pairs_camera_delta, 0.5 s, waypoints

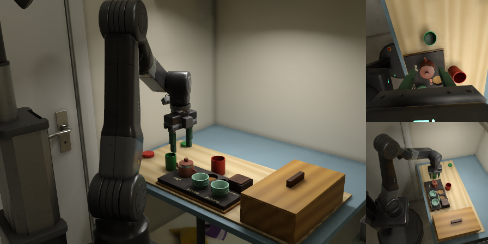R -6 83 1371, 2 95 33, 75 -23 62, 60. Base. Camera 641, -3 -95 -32

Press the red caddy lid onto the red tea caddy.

position x=-106 y=-26 z=+150 rotation rx=+3.1 ry=-0.7 rz=+2.8 grip=+6 | base forward=+0 left=+0 turn_left=+0.0
